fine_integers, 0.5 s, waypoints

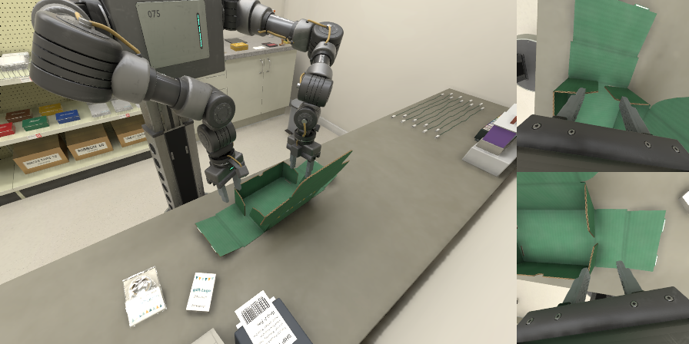R 494 -101 113, 10 10 -99, 19 -98 -8, 49. L 554 166 89, 8 -1 -100, 99 -8 8, 62. Camera 883 -397 630, -52 54 -66, 69 72 4
49378,-10147,11266,-30326,-2859,-1652,4867,55367,16582,8944,22577,20917,845,6206

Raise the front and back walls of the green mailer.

51676,-20891,9733,-28405,-65,-3588,0,55510,16584,6923,22777,21067,484,6380
